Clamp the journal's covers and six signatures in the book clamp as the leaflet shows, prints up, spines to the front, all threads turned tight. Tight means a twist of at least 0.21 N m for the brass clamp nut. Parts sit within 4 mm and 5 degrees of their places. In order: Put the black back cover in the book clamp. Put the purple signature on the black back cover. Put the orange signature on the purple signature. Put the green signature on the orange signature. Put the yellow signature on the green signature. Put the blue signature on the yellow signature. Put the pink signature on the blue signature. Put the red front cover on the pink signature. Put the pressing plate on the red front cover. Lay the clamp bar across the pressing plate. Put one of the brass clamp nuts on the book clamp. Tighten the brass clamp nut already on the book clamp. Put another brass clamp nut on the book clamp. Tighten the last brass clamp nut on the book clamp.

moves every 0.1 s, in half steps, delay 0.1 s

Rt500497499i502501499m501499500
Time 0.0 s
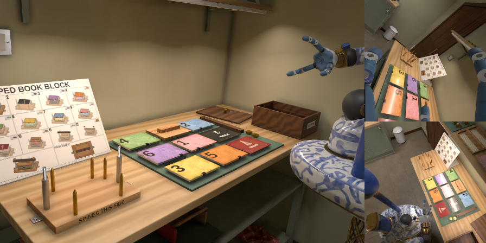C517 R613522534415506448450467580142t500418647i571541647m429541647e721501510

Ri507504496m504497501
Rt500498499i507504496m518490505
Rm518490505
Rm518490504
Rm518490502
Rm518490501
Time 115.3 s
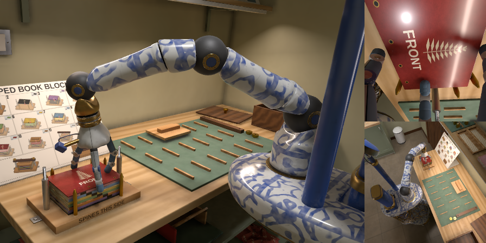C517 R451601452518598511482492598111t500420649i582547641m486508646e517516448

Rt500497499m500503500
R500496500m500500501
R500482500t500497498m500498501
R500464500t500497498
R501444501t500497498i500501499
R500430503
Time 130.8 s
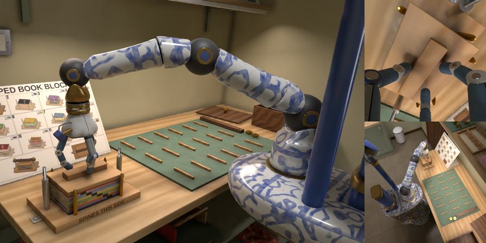C517 R439592448506600500427505569054t500464647i530518647m470518646e515516461

R524420536501494499500
R539442561501488499500e538434541
R553472582500480500500e549428553
R560490591500476500500e552434553
R562498592503476500500
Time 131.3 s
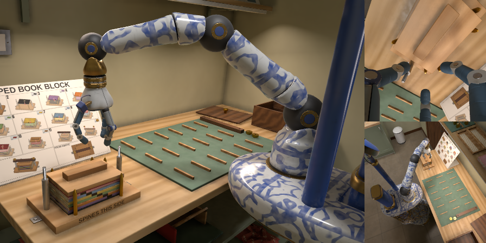C517 R450580465505600501419504558056t500464647i531518647m469518646e526499472

R560500591503476500500
R562502592501476499500
R563502594501476499500
R562504592501478499500
R559506593501478499500
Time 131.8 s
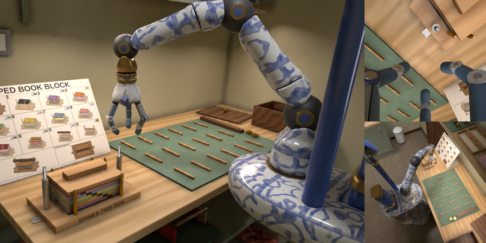C517 R466580490504600503408503539056t500464647i531518647m469518646e539488482

R559508593501476499500
R562510592503476500500
R562510592503476500500
R560510594501476499500
R559512593501478499500
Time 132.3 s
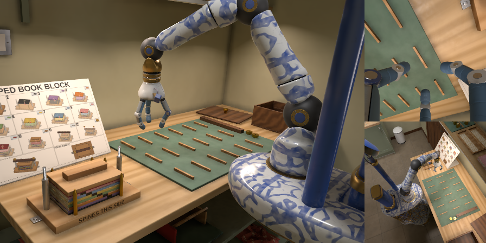C517 R483583515503600505402502517056t500464647i531518647m469518646e550483491

R560512591503478500500
R562510592503476500500
R559510593501476499500
R559512593501478499500
R560512594501478501500
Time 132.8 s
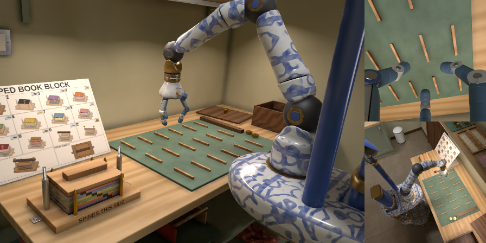C517 R499586540502600507400503496056t500464647i531518647m469518646e558483500

R562512592501476501500
R562512592501476501500
R559512593503476500500
R560510591503478500500
R560510591501478501500
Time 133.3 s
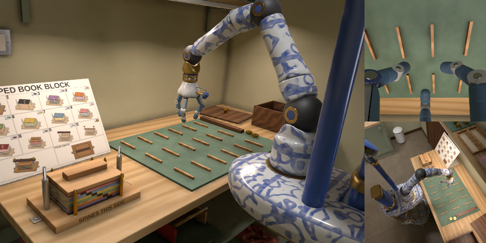C517 R515590565500600508403502474056t500464647i531518647m469518646e565486511

R560512594501476501500
R560512594501476501500
R560512594503476500500
R560510591503478500500
R562512592501478501500
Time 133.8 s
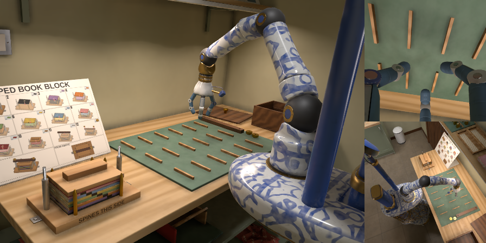C517 R531593590497600507411501454056t500464647i531518647m469518646e574494525

R559512593501476501500
R559512593503476500500
R560512591503478500500
R562512592501478501500
R559512593501478501500
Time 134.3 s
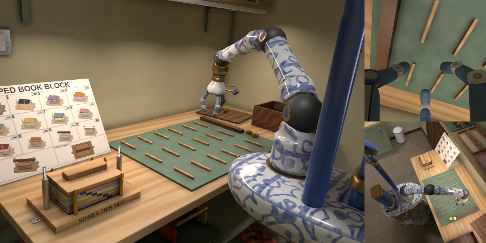C517 R548596615494600506424500436056t500464647i531518647m469518646e581511539

R556518587501480501500
R551524580503486500500
R535532554503492500500
R515538525
R503526508
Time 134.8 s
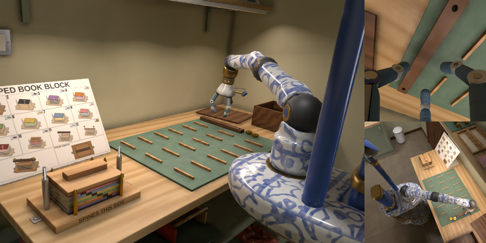C517 R559603631493600506432499427056t500464647i531518647m469518646e581536548

hold
hold
hold
hold
R497514500
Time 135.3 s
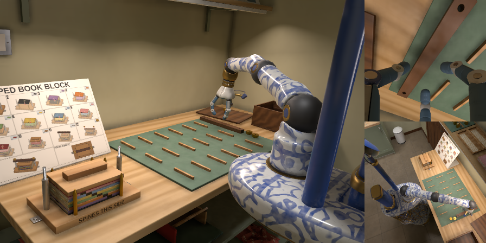C517 R558605632493600507432500427056t500464647i531518647m469518646e581537548

R496530499
R496540499
R499542499
R499538499
R500528500
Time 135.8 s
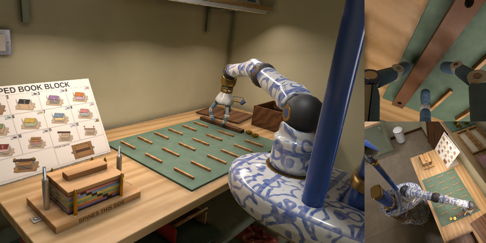C517 R558614632493600506432500427056t500464647i531518647m469518646e580541549

R500514500
hold
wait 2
Rt500505500i496497500m504497500
hold
Rt500505500i496497500
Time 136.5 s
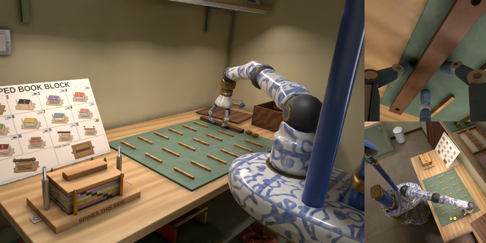C517 R558616632493600507431500427052t500466647i530517647m471517646e581541549

Rt500505500i496498500m504498500
Rt500505500i496498500m504498500
Rt500505500i496498500m504498500
Rt500500499i498499500m504497500
Ri501500500m504497500
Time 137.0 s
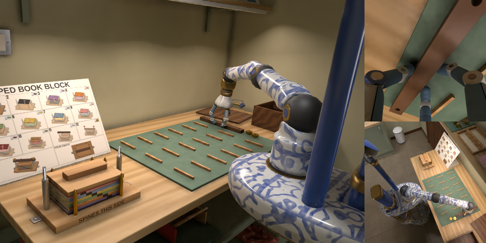C517 R558616632493600507431500427041t500471647i525515647m476515647e581541549

Rt500504499i497498499m502498499
Rt500511497i491494496m507495496
Rt500516495i484491493m512492493
Rt500516494i485489493m514490493
R500490500i490490495m511490495
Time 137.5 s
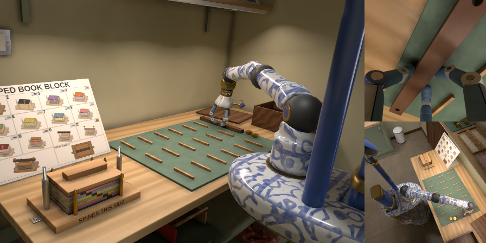C517 R558616632493600507431500427031t500473647i516514644m483513644e581541549

R500472500i495490497m506490497
R500454500i497489497m504490497
R500440500
R500442500i497488497m503489497
R500454500i492491495m508491495
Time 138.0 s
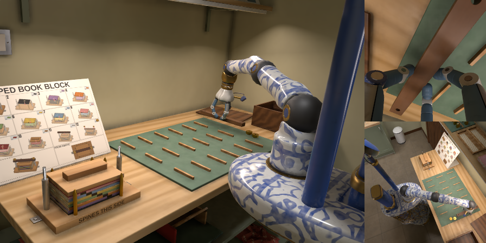C517 R558605632493600507431500427029t500472647i516513644m485513644e580537548

R499472499
hold
R501498499
hold
hold
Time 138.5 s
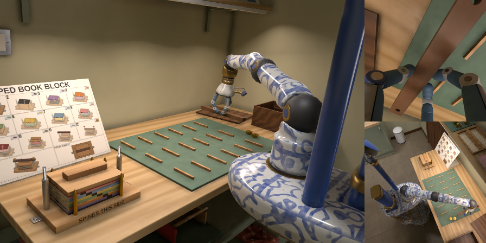C517 R558601632493600507431500427028t500473647i514513644m486513643e580535548

B500504500
B500514500
B500528500
B500540500
B500545500
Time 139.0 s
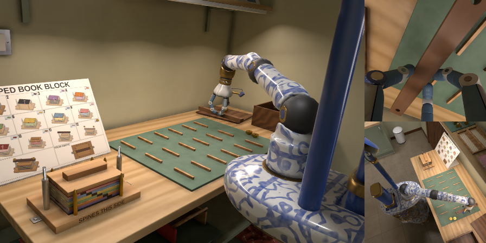C517 R551601624493600507432500427028t500472647i514513644m486513643e573535540

B500542500
B500534500
B500521500
hold
R503500503
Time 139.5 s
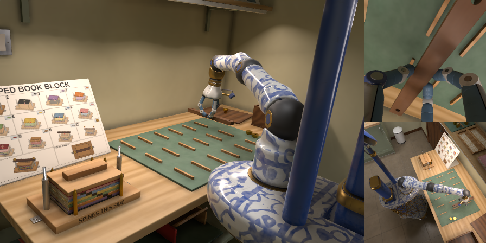C517 R540601613493600507432500427028t500473647i514513643m486513643e563535529

hold
hold
hold
hold
R486494479
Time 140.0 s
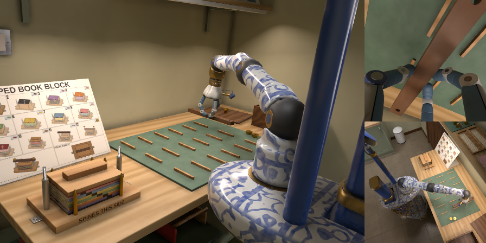C517 R540601613493600507432500427028t500472647i514513643m486513643e563535530

R471490457500504500500
R458484431500510500500
R450482416500516500500
R447480407500522500500
R445482403500526500500
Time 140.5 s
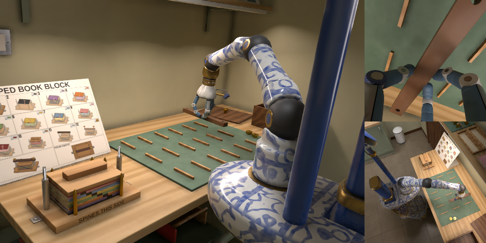C517 R529598596494599509423501436028t500472647i514513643m486513643e564509519

R444482404499526499500
R444482407499526499500
R443482406497528500500
R443482406497528500500
R444482407499526499500
